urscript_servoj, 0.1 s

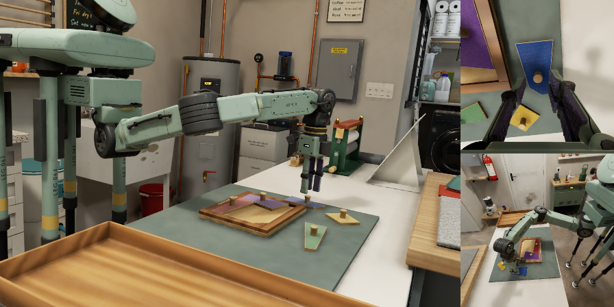R joints 21 108 -86 82 107 -96 74, 751 213 70, 0 -1 -100, 20 98 -1, 38. Torso joints 599. Base. Camera 1036 -868 360, -44 88 -19, 88 46 7
servoj([0.3612, 1.8807, -1.5089, 1.4344, 1.8701, -1.6774, 1.2970])
rq_move(174)
set_torso([0.599])
set_base([0.000, 0.000, 0.0000])

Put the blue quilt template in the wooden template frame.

servoj([0.3642, 1.8732, -1.5117, 1.4429, 1.8627, -1.6695, 1.3013])
set_base([0.000, 0.000, 0.0001])
